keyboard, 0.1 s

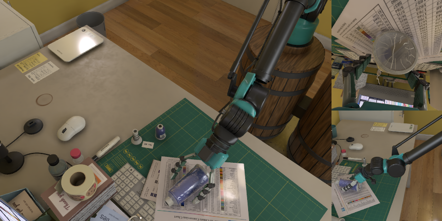R 55 793 332, -56 67 -49, 66 -1 -75, 90. Camera 834, 0 78 62, 100 0 0

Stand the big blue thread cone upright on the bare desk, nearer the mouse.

> x20
